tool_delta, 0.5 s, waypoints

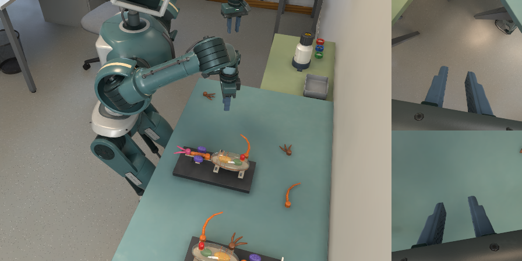R 123 928 1074, 0 100 -1, -6 1 100, 34. L 173 842 1487, 0 100 -1, -95 0 -30, 27. Base. Camera 1014, 0 71 71, 100 -1 0

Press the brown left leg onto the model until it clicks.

R554665549500499563500 L500500500 B500500500
